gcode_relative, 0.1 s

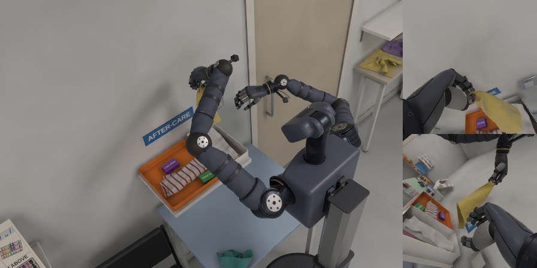R 552 -109 553, 37 59 -72, 12 74 67, 38, tips 15 20 124, 21 74 125, 4 73 125, -13 74 121, -27 76 110. L 605 69 766, 27 4 -96, -95 -13 -28, 1, tips 17 -41 122, 21 -58 125, 5 -56 125, -12 -53 122, -27 -55 109. Base. Camera -460 776 1763, 60 -37 -71, -63 -77 -13

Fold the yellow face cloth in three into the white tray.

T1 G91 G1 X2.4 Y-0.4 Z0.2 A2.3 B3.0 C-0.4 S38.6
T1 M100 (middle) 0.0 0.9 0.0
T2 G91 G1 X0.0 Y0.0 Z0.0 A0.0 B0.0 C0.0 S0.0
